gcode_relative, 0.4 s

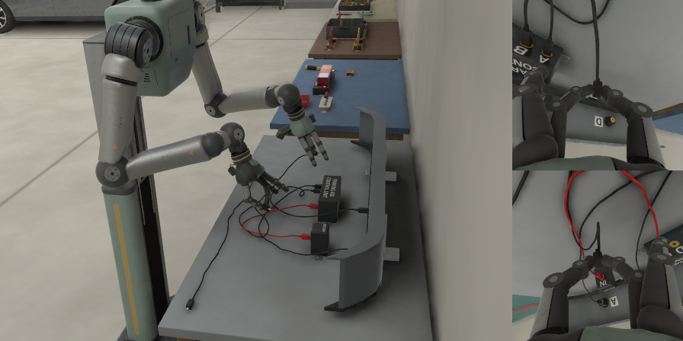R 415 -178 103, 38 -6 -92, 49 86 15, 6, tips 0 -12 143, 23 84 143, 0 12 146, -23 89 140. L 519 170 136, 32 17 -93, -47 88 0, 6, tips 0 12 143, 23 -78 145, 0 -12 145, -23 -79 145. Base. Camera 754 -1608 896, -22 88 -42, 97 22 -4

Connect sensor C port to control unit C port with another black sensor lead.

T1 G91 G1 X19.6 Y91.6 Z-7.4 A2.2 B-1.0 C13.7 S0.0
T2 G91 G1 X68.1 Y-7.3 Z-3.1 A0.2 B0.1 C-15.0 S0.0
T2 M100 (middle) 0.0 0.6 -1.0
T2 M100 (ring) 0.0 1.2 0.1
